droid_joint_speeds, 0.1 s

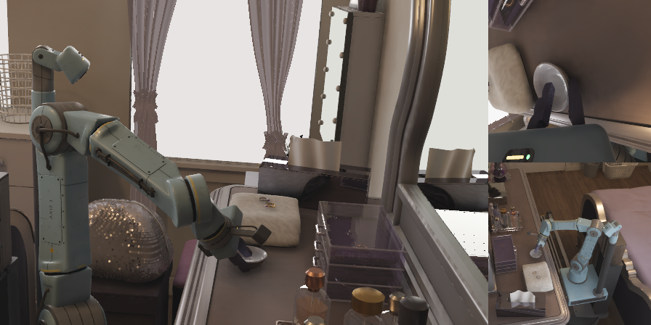R joints 48 -16 21 124 30 71 121, 398 -16 18, 52 39 -76, -4 -88 -48, 24. Torso joints 344. Base. Camera 438 -1130 537, -4 96 -27, 100 6 6

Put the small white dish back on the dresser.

[0.01, -0.06, -0.14, -0.07, -0.14, 0.22, -0.07, 0.67, 0.000, 0.000, 0.000, 0.00]
